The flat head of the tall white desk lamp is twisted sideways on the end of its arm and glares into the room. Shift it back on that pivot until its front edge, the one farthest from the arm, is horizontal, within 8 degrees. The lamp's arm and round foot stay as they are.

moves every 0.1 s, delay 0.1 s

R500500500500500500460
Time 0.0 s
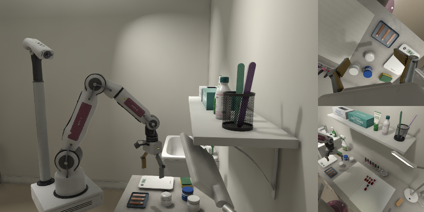C509 R491635546500600500437500578144

R500496493499499499460
R500489481497499498460
R501481467496498496500
R501475456494497495500
R501471449493497494460
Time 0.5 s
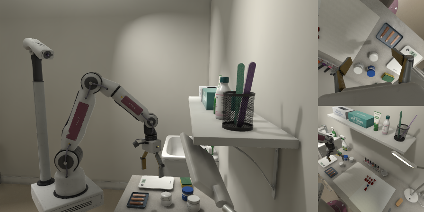C509 R491631538504600497436505577122

R501470446493497494460
R501470445493497494460
R500471445493497495460
R500471446493498495464
R500470446493498495500
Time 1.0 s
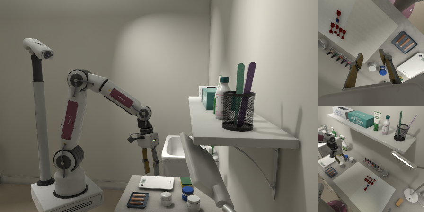C509 R491617513513598488433518572055

R499470446493498495500
R499470446493498495500
R498470446493499495500
R498470446493499496500
R498469446493498496500
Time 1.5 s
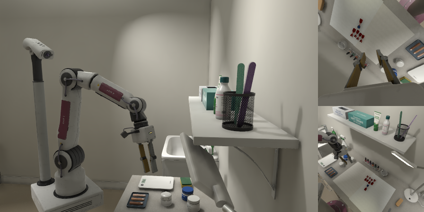C509 R490603487522595479433531568040

R498470447493498496500
R497469447493498496500
R497469447493499496500
R497468447493499496500
R497469448493499496500
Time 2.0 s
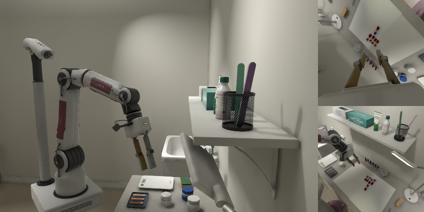C509 R489586460530591470434542562040

R497468448492498496500
R498468448492498496500
R498467448492498496500
R499468448492499496500
R500468448491498496500
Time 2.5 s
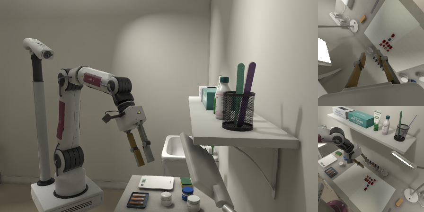C509 R487572437536585462434552555040

R501467448491498495500
R502467448491498495500
R504467448491498495500
R508468448490498496500
R511469448490497495500
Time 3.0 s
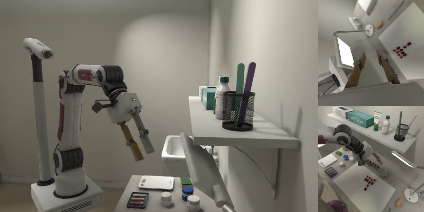C509 R488557413543577452437563545040

R516470449490497494500
R520471449491497494500
R526474454491496494500
R531479459492496494500
R531484468493496494500
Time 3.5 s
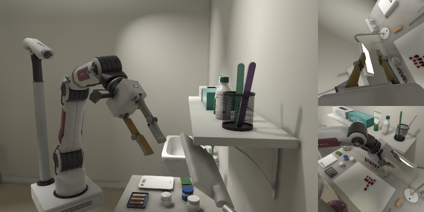C509 R499542388553565445440574530040

R528490477495497494500
R519494487496498496500
R510498494
hold
hold
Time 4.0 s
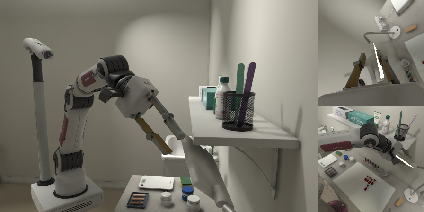C509 R507540381557559443443579524040

R502501499
R509508494498500503500
R517517489497500507500
R523525485497500508500
R523527484498500506500
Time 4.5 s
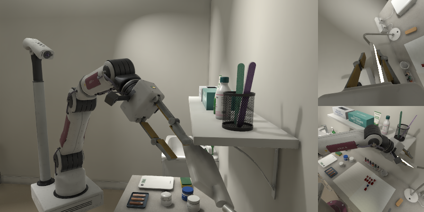C509 R511544378554561442439576522040

R520524485498500503500
R516519488
R510511493
hold
hold
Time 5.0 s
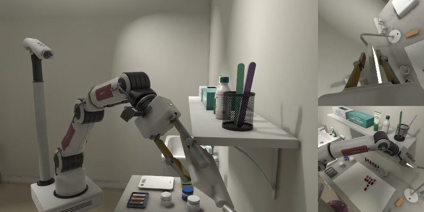C509 R518553373552562441436574521040

hold
R500500500500500500460
hold
hold
hold
hold
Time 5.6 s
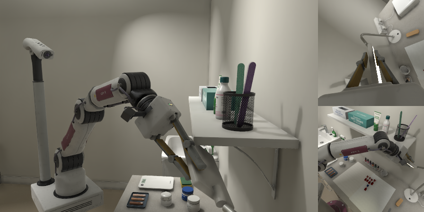C509 R518553373552562441436574521018

hold
R499499499501500498500
R497501498502500495500
R494503497504501490500
R491506496506501486500
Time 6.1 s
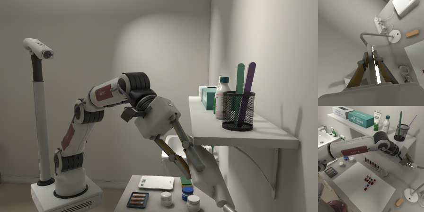C509 R518553373553561441436574520018

R490508496508501483500
R490509496508501481500
R492510496509502481500
R493510496509502481500
R494510496508502482500
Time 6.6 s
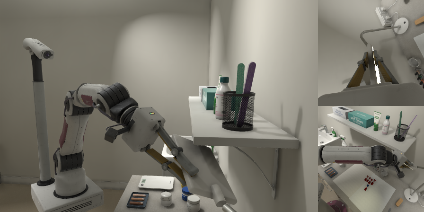C509 R515556372568551447457586528018

R495510497508501483500
R495510497508501484500
R496509497507501486500
R497507498506502489500
hold
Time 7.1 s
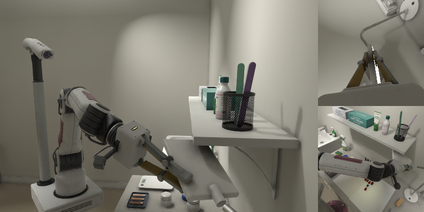C509 R512559371580537452480591537017

hold
hold
R500502499501501498540
R500502499501501498540
R500502499501501499540
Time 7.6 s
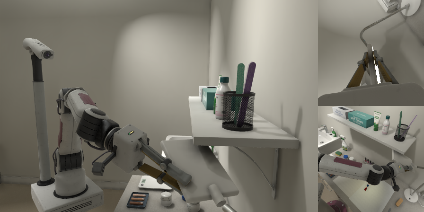C509 R512560371581534453484591539017

R500502499502501499540
R500502499502501499540
R500500500501501499529
R500499500500501500500
hold
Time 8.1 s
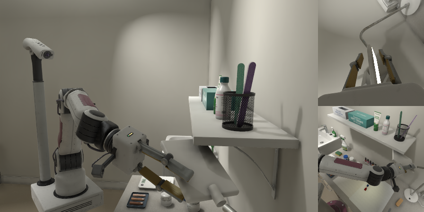C509 R512561370581534453486590540058

R499500501
R492497505
R482493511
R470487518
R462483523
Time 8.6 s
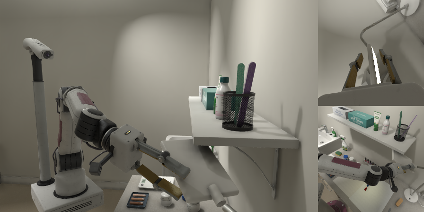C509 R509560372581534452486590540060

R460483524
R463485522
R472489516
R481492511
R490497505
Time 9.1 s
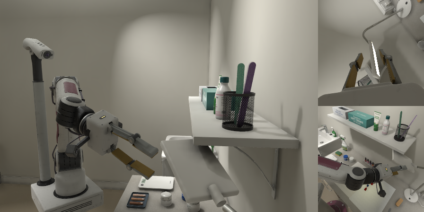C509 R492552382581533452486591540060

hold
R500500501
hold
hold
hold
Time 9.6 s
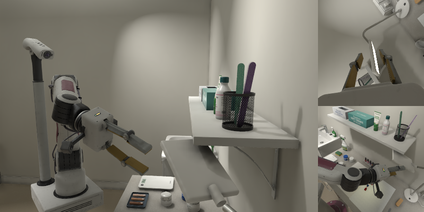C509 R490551383581534452486590540060

hold
hold
hold
hold
hold
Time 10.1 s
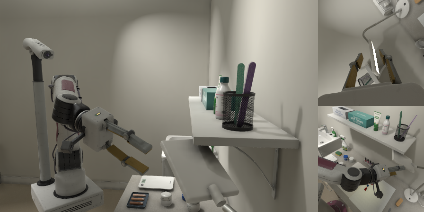C509 R490551383581534452486590540060

done
